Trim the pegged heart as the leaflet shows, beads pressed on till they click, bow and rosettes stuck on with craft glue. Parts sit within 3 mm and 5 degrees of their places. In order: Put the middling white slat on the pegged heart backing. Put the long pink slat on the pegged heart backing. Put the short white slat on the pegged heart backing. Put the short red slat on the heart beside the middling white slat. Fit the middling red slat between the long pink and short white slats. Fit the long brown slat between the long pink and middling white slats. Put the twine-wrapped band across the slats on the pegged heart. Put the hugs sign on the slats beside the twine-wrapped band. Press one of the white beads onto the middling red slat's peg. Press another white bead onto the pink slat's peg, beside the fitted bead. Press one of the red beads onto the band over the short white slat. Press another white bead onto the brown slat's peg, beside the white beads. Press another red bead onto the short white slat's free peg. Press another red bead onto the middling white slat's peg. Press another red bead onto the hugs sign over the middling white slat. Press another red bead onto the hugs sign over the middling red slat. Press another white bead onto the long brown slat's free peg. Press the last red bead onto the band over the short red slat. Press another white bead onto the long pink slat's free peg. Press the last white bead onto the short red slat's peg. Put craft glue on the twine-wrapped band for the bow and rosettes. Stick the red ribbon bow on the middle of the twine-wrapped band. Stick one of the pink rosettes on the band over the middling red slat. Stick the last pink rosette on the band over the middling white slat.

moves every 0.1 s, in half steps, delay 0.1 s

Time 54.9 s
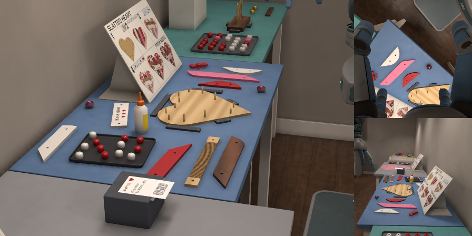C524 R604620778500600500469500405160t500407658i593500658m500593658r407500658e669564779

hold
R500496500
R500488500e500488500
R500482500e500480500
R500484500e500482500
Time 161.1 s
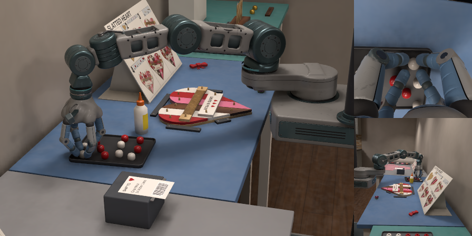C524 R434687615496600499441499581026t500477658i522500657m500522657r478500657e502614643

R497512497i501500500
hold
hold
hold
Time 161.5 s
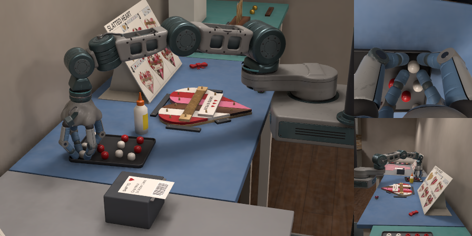C524 R433689614496600499441499581027t500477658i523500658m500523658r477500658e502615643

Rt500505500i495500500m500495500r505500500
hold
Rt500505500i495500500m500494500r506500500
Rt500505500i495500500m500494500r506500500
Rt500502499i498500499m500498499r502500499
Rt500505497i493500496m500493496r507500496
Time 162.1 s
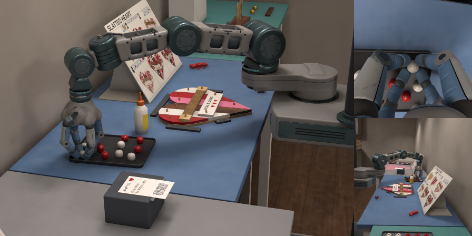C524 R433689614496600499441499581018t500482658i519500658m500519658r481500658e502615643

Rt500508495i488500493m500487493r512500493
Rt500509495i485500492m500485492r514500492
Ri486500493
hold
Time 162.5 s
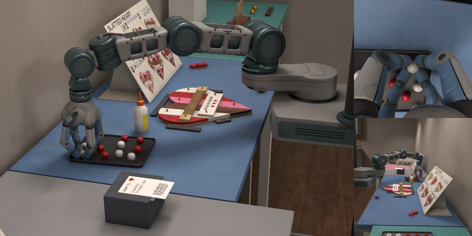C524 R433689614496600499441499581016t500483657i517500657m500518658r483500657e502615643

Rr513500494
hold
hold
R499488502
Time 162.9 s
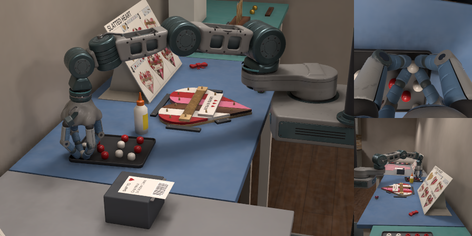C524 R433689614496600499441499581016t500483657i517500657m500518657r483500657e502615643

R500472504
R508456523500506500500
R516450545500512500500
R527462584500522500500e525440572
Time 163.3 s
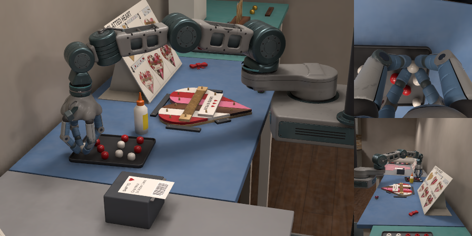C524 R434684616496600499442499582016t500483657i517500657m500518657r483500657e503611645

R536482614501532498500
R541496628499536497500
R543496629498536499500
R546498626501536498500
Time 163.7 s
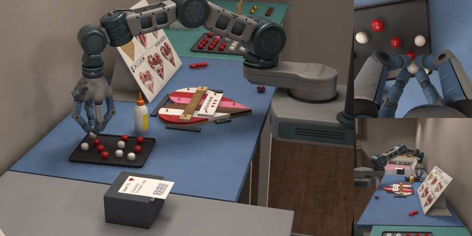C524 R441679637496600500460499592016t500483657i517500657m500518657r483500657e510598662

R548496627501538498500
R554498625501538498500e548460579
R559498621499536497500e552468581
R565498617499536497500
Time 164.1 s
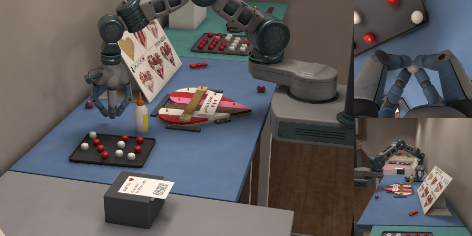C524 R451679664496600501486499599016t500483657i517500657m500518657r483500657e519588679

R571498614501536498500
R579498609501536498500
R585498605500538500500
R588498602500538500500
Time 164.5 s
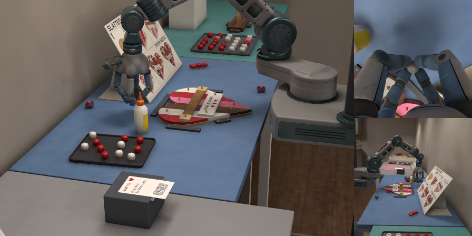C524 R466678687497600501512499599016t500483657i517500657m500518657r483500657e532580694

R592500599501536498500
R593500597501536498500
R591500595501534498500
R582500585500532500500
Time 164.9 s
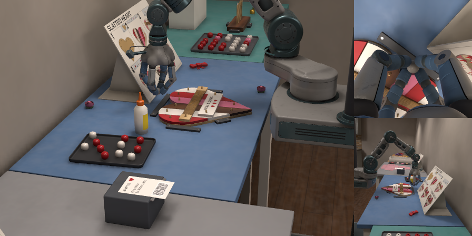C524 R485678708497600502539499592016t500483657i517500657m500518657r483500657e547573705

R569504569500526500500
R542514540501516498500
R517522517
R503518503501502498500
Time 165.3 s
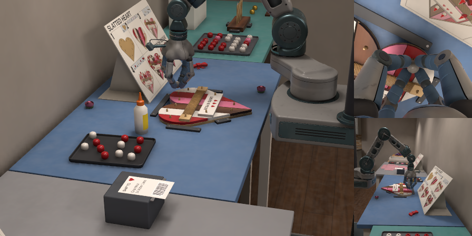C524 R499679723497600503555500583016t500483657i517500657m500518657r483500657e557570711

hold
hold
hold
hold
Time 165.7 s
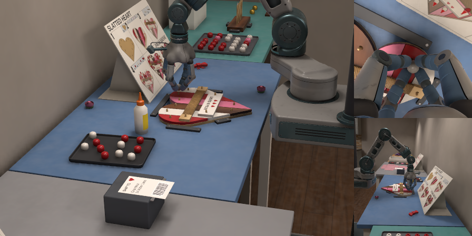C524 R500682723497600503556499583016t500483657i517500657m500518657r483500657e556570712

R500502500
R499504497
R499508497e501506503
R499510497
R500510500
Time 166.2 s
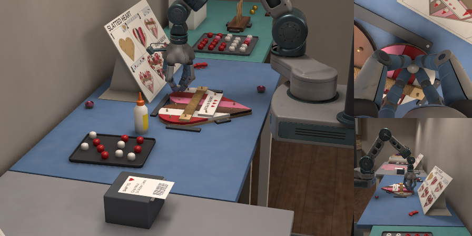C524 R500683723497600503556499583016t500483657i517500657m500518657r483500657e556571712

R498508499
R500506500
hold
hold
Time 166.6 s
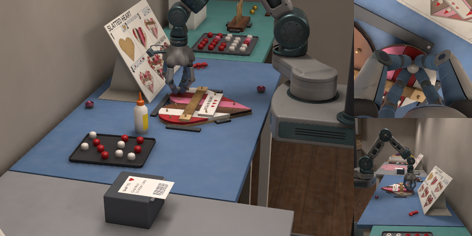C524 R500684723498600503556499583016t500483657i517500657m500518657r483500657e555572712

hold
R500506500t500509496i485500493m500483491r516500492
R500514500t500511495i482500491m500480489r519500490
R498516499i482500490r519500489
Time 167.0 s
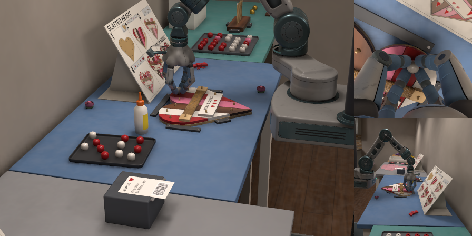C524 R500685723497600503556499583016t500483657i517500657m500518657r483500657e555572712

R500514500i482500490
R500514500
R500514500
hold
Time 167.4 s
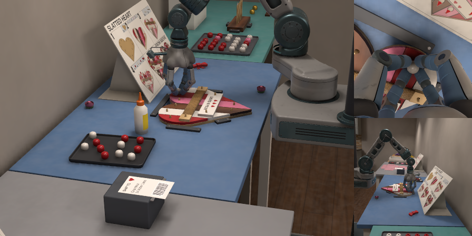C524 R500686723497600503556499583015t500483657i517500657m500517657r483500657e554572712

hold
R498504499
R498498499t500508496i486500493m500485492r514500493
R498496499t500503499i495500498m500495498r505500498
Rt500499500i501500500m500501500r499500500
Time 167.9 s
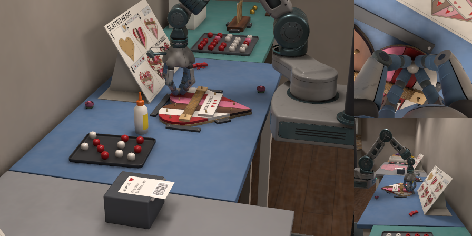C524 R500686723498600503556499583015t500483657i517500657m500517657r483500657e554572712

Rt500497500i503500500m500503500r497500500
Rt500495499i505500499m500505499r495500499
Rt500494500i506500500m500505500r494500500
Ri504500500m500504500r496500500
hold
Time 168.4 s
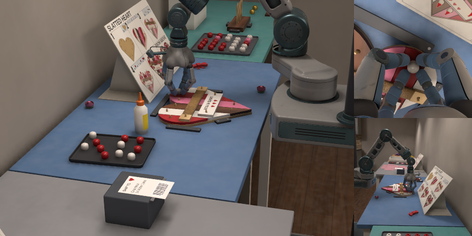C524 R500685723497600503556499583025t500478657i522500657m500522657r478500657e554572712

R502498501
R502488501
R497474497500498500500t500495500i506500500m500505500r495500500
R480460481500494500500
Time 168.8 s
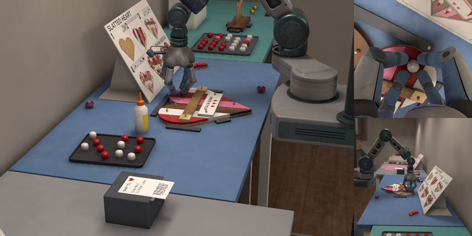C524 R500684723497600503556499583030t500476657i524500657m500525657r476500657e555572712

R457456461500488500500
R429466439501478498500
R408478422501472498500
R398486410499470497500
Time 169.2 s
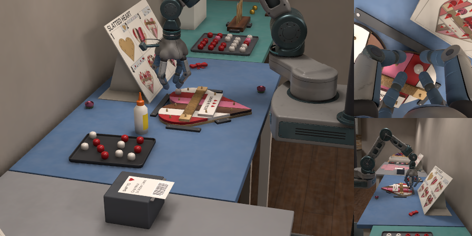C524 R492676716497600503548499588039t500471657i530500657m500529657r471500657e553571708

R399488408499470497500
R403490408501468498500
R406492402500468500500e426540447
R412496396500468500500
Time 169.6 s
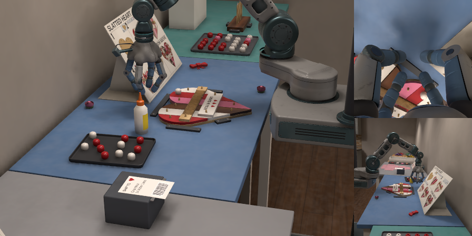C524 R471673697499600502527498596040t500471657i530500657m500529657r471500657e536577698

R418500392500468500500
R425504386500468500500
R433506383498468499500
R441510379497470501500
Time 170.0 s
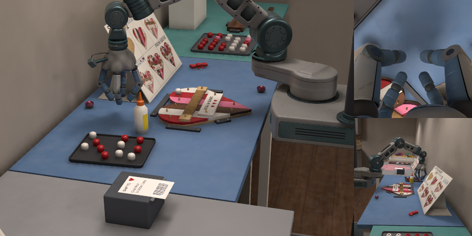C524 R453673674500600502504498600040t500471657i530500657m500529657r471500657e521586685

R446512377499470502500
R451516375500470500500e451560413
R455516376500470500500e455568413
R460516389497472501500
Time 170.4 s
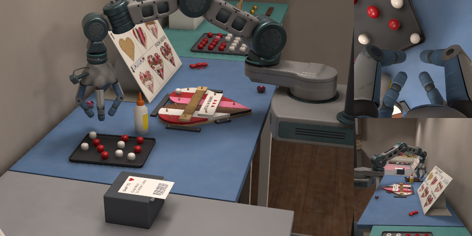C524 R441675648500600501482499598040t500471657i530500657m500529657r471500657e509597667

R466512407497478501500
R475508434499484502500
R484506459499490502500
R492502482
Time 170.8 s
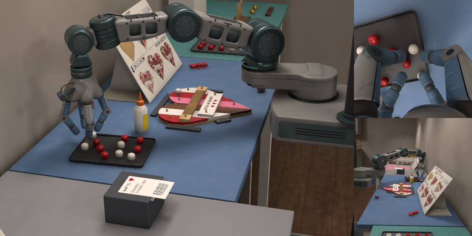C524 R434678629501600500466500594040t500471657i530500657m500529657r471500657e502609652

hold
hold
hold
R499508502t500504500i496500500m500495500r504500500
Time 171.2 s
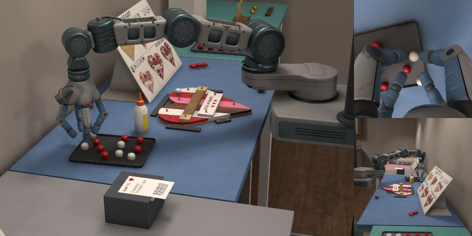C524 R433678626500600500464500593040t500471657i530500657m500529657r471500657e501610650

R500520500
R500532500t500504500i496500500m500495500
R500536500t500504500i496500500m500496500r504500500
R502532501t500501500i498500500m500498499r501500500
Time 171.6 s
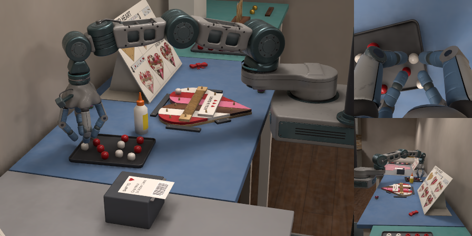C524 R433682626500600500464500593032t500474657i526500657m500525657r474500657e501612650

R502522501t500504499i493500498m500493498r506500498
R507510499t500501499i498500499m500497499r502500499
R514504497t500504499i494500498m500493498r506500498
R513500499t500499500i500500501m500501500r499500500
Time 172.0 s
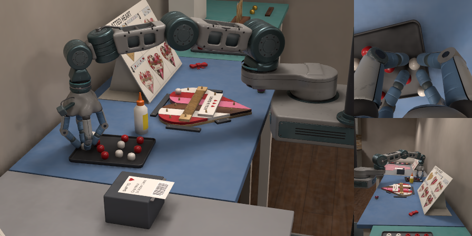C524 R434687626500600500464500593023t500478656i522500656m500520656r478500656e501613650

Rt500503499i495500498m500496498r504500498
R499506502t500497502i503500502m500504502r496500502
R498510499t500501500i498500499m500498500r502500500
R498508499t500504499i494500498m500494498r506500498
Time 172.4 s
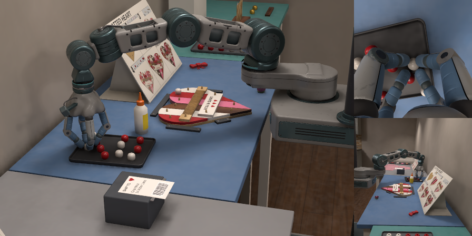C524 R435688626500600500464500593020t500479656i519500656m500518655r480500655e502611651

Rt500500501i502500501m500503501r499500501
Rt500498501
Rt500499500i502500501m500502501r498500501
Rt500504498i495500498m500494498r505500498
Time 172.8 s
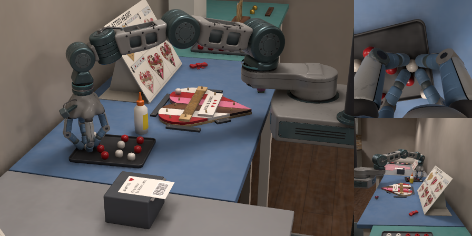C524 R435689626500600500464500593022t500478657i520500656m500520656r479500656e502612651

Rt500508496i488500495m500487495r511500495
Rt500503501i497500501m500497501r503500501
Rt500499501i501500501m500501501r499500501
Rt500502499i496500498m500496498r504500498
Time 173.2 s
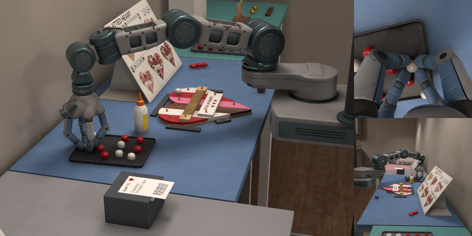C524 R435689626500600500464500593018t500481656i518500656m500517656r481500656e502612651

Rt500506496i490500494m500489494r510500494
Rt500507496i489500494m500489494r511500494
hold
hold
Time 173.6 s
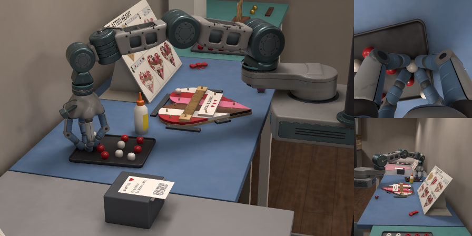C524 R435689626500600500464500593017t500481656i517500656m500517656r482500656e502612651

R500488500
R501474503
R506456517500504500500
R514450540500508500500e516460536
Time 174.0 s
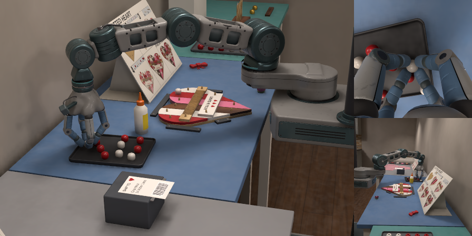C524 R435685627500600500464500593016t500481656i517500656m500517656r482500656e502610651

R529462574500516500500e528450565
R542482605500522500500
R549494621501526498500
R551496620499526497500
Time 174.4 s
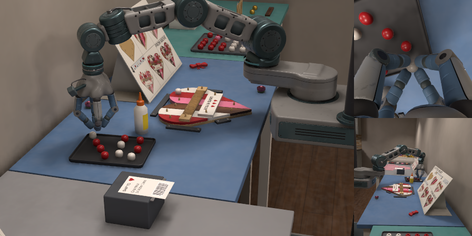C524 R442679644499600500477500597016t500481656i517500656m500516656r482500656e508600663

R555496617499526497500
R561496617500528500500
R569496612500528500500e559460578
R574498605501526498500
